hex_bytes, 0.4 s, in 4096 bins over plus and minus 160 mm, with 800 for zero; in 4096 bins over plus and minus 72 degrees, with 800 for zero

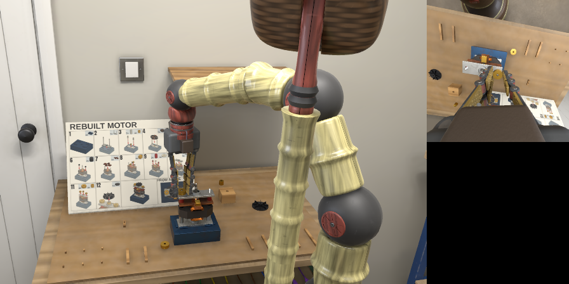R -65 586 1041, 1 100 1, -91 1 -42, 23. Base. Camera 766, 2 39 92, 100 -5 0

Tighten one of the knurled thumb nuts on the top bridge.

7F280580A8017F9963E3B800800800
